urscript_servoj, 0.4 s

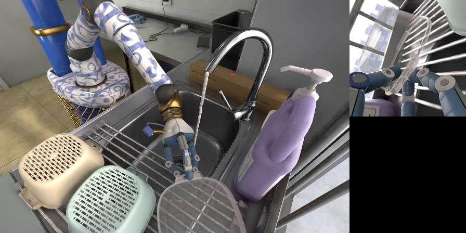R joints 4 49 4 84 -120 43 -42, 787 -167 852, 75 -60 -28, -20 19 -96, 6, tips 0 -19 147, 7 4 146, -5 4 146. Torso joints 361. Base. Camera 870 -339 1234, -43 57 -70, 79 61 2
servoj([0.0719, 0.8529, 0.0635, 1.4698, -2.0938, 0.7519, -0.7326])
rq_move(243)
set_thumb([0.000, -0.019, 0.147])
set_index([0.007, 0.004, 0.146])
set_middle([-0.005, 0.004, 0.146])
set_torso([0.361])
set_base([0.000, 0.000, 0.0000])

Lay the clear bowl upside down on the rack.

servoj([0.0862, 0.8385, 0.0786, 1.4445, -1.9238, 0.6625, -0.9036])
rq_move(225)
set_thumb([0.000, -0.026, 0.147])
set_index([0.014, 0.008, 0.146])
set_middle([-0.012, 0.008, 0.146])
set_base([0.000, 0.000, 0.0006])
